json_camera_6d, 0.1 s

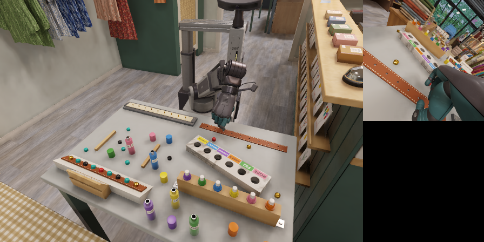R 179 25 846, 5 78 62, -47 56 -68, 19, tips 16 21 105, 17 74 106, 6 36 87, -9 31 79, -18 32 70. Base. Camera 581, -5 -78 -62
{"arm": {"position": [0.179, 0.025, 0.846], "rotation": [0.880, 0.257, -0.398, -0.472, 0.564, -0.678], "gripper": 0.019, "thumb": [0.016, 0.021, 0.105], "index": [0.017, 0.074, 0.106], "middle": [0.006, 0.036, 0.087], "ring": [-0.009, 0.031, 0.079], "little": [-0.018, 0.032, 0.070]}, "base": [0.000, 0.000, 0.000]}

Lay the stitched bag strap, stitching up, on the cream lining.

{"arm": {"position": [0.185, 0.033, 0.849], "rotation": [0.881, 0.253, -0.399, -0.469, 0.564, -0.679], "gripper": 0.019, "thumb": [0.016, 0.020, 0.105], "index": [0.017, 0.074, 0.106], "middle": [0.006, 0.036, 0.086], "ring": [-0.009, 0.031, 0.078], "little": [-0.018, 0.032, 0.071]}, "base": [0.000, 0.000, 0.000]}
